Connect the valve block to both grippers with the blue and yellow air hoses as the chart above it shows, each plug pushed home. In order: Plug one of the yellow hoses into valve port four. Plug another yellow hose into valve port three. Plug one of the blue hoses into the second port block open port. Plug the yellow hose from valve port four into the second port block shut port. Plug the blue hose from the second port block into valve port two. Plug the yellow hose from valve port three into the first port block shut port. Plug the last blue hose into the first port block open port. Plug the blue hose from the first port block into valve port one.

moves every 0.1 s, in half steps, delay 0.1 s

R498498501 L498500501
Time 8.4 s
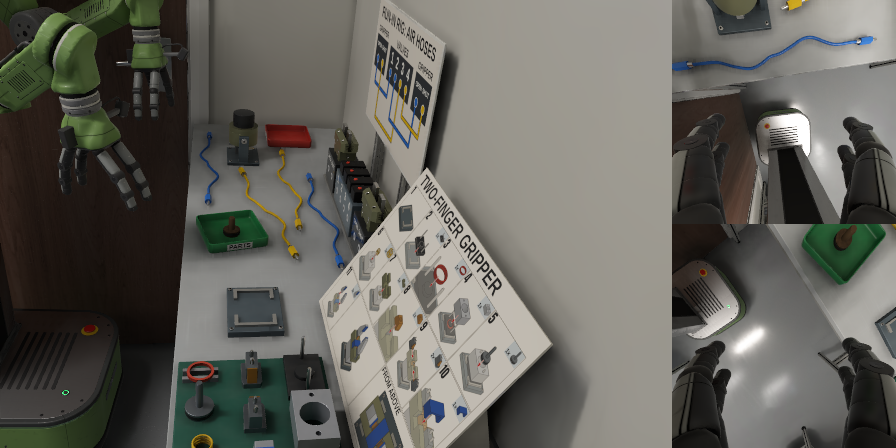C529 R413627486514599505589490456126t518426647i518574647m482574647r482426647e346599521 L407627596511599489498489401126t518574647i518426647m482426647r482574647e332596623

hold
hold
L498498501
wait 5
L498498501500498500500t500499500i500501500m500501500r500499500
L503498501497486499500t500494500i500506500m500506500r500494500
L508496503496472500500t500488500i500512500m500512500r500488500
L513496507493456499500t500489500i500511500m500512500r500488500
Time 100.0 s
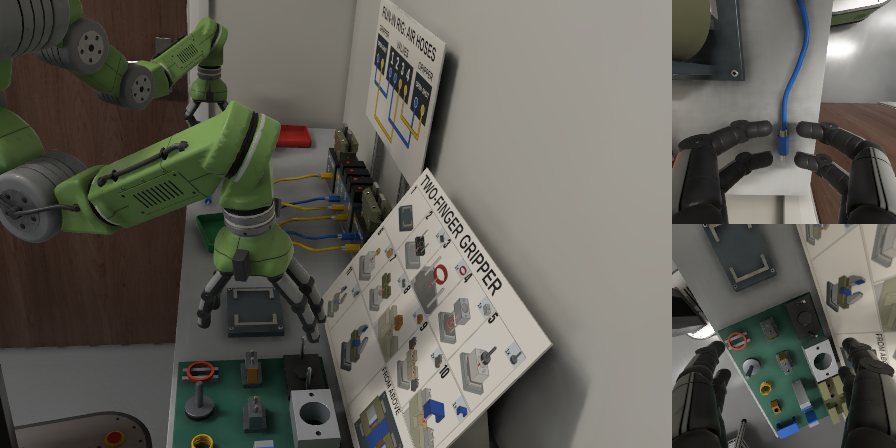C529 R489627408512599508597490479126t518426647i518574647m482574647r482426647e416599426 L431657636500600500401500483022t518519630i518481630m482481630r482519630e398606568

L499526498
L499522498
L498516496
L498508496
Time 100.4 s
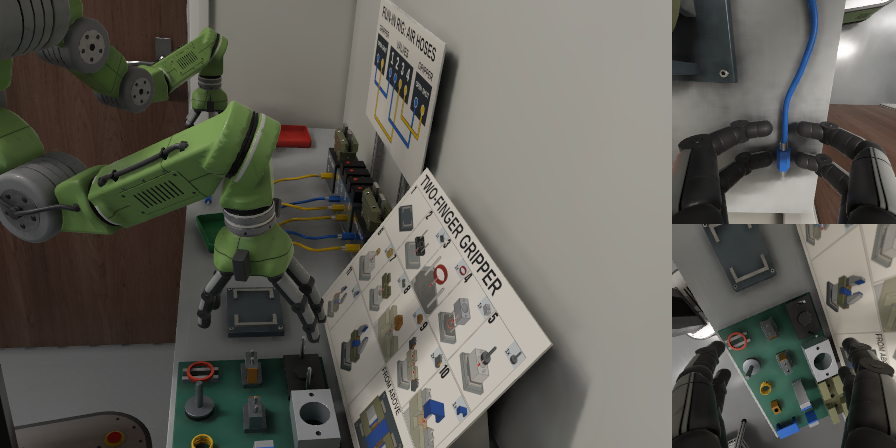C529 R489627408512599508597490479126t518426647i518574647m482574647r482426647e416599426 L432662636500600500401500483022t518519630i518481630m482481630r482519630e398607567

hold
hold
Lt500496500i500505500m500505500r500495500
hold
hold
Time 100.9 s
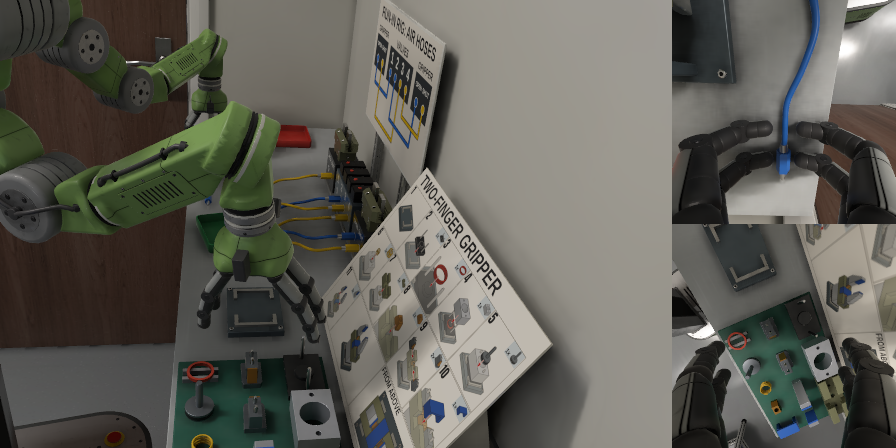C529 R489627408512599508597490479126t518426647i518574647m482574647r482426647e416599426 L432662636500600500401500483018t518517630i518483630m482483630r482517630e398607567

Lt500497501i500504501m500504501r500496501
Li500504501m500502501r500496501
Lt500497500i500505500m500499500r500501500
Lt500496500i500505500
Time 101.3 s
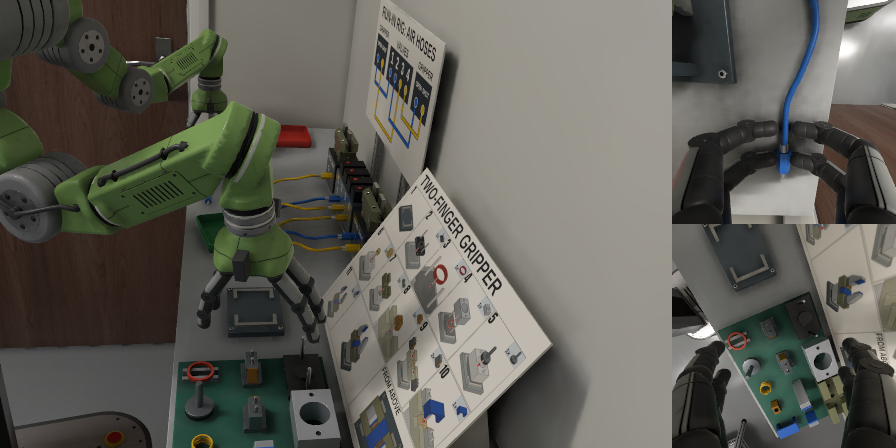C529 R489627408512599508597490479126t518426647i518574647m482574647r482426647e416599426 L432662636500600500402500483009t518513631i518488631m482486631r482514631e398607567

Lt500496500i500505500
Lt500496500i500505500
Lt500496500i500505500
Li500506499
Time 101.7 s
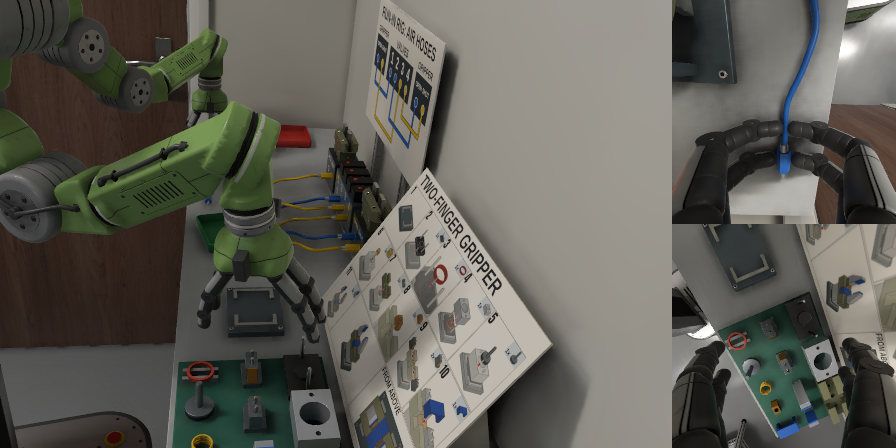C529 R489627408512599508597490479126t518426647i518574647m482574647r482426647e416599426 L432662636500600500401500483002t518510631i518491632m482485630r482515630e398607567

Lt500497497i500507496m500506497r500494497
Lt500489492i500518487m500518490r500482490
Lt500482486i500527478m500526482r500474482
Lt500483488i500525480m500523484r500477484
Lt500486490i500521484m500520488r500480488
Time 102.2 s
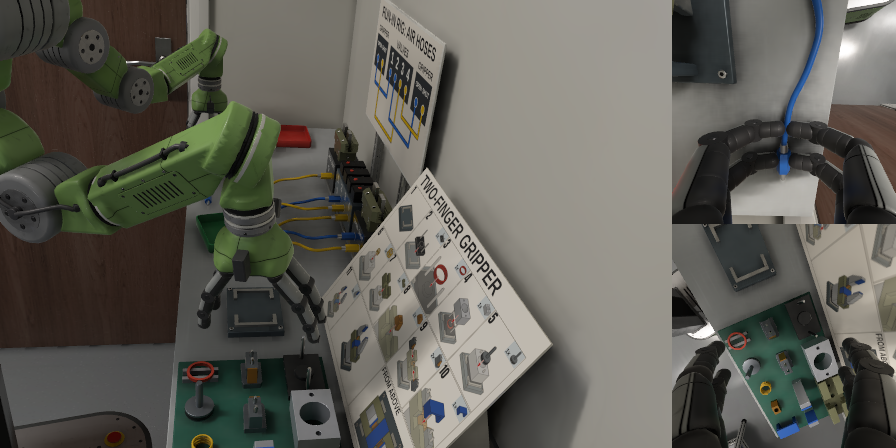C529 R489627408512599508597490479126t518426647i518574647m482574647r482426647e416599426 L432662636500600500402500483000t518509630i518494630m482488628r482512628e398607567

Lt500487491i500520486m500518490r500482490
Li500521485m500519489r500482489
Lt500486490m500520488r500481488
Lt500485490i500522484r500480488
Lt500485489i500523483m500521487r500480487
L496480496500502500500t500484489i500524482m500522486r500479487
L495452494500504500500t500484488i500524481r500478486
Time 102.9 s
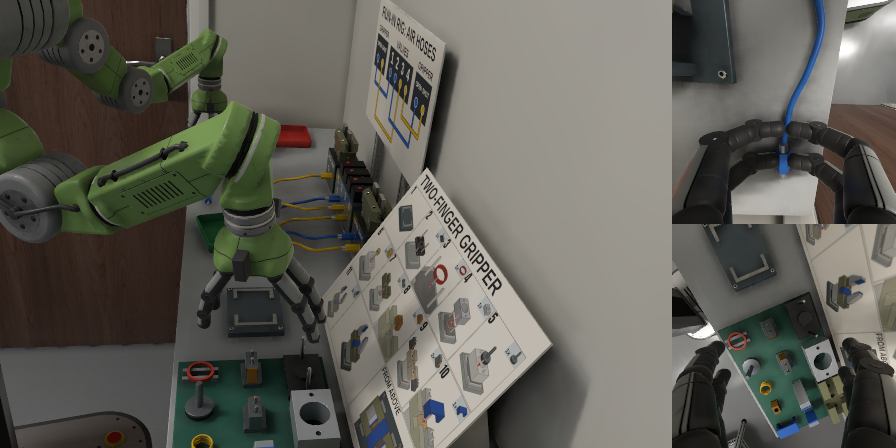C529 R489627408512599508597490479126t518426647i518574647m482574647r482426647e416599426 L431661636500600500401500483000t518509630i518493630m482488629r482511629e398607567

L494414492506512495500t500483487i500525480m500523484r500477484
L489384487516524487500m500524483
L489368483527534482500t500482487i500526479r500476483
L494366479534538479500t500482486i500527478m500525482r500476482
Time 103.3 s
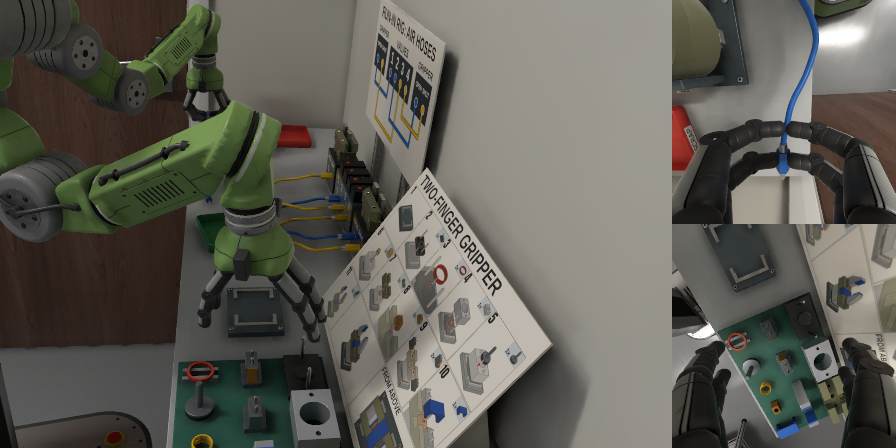C529 R489627409512599508597490479126t518426647i518574647m482574647r482426647e416599426 L430640634509599511400509499000t518509630i518494630m482488629r482511629e395608563

L514378466538540479500t500481486m500526481r500475481
L538394452542542481500i500528477
L569426436544544485500t500481485i500528476m500527480r500474480
L590458426542544490500
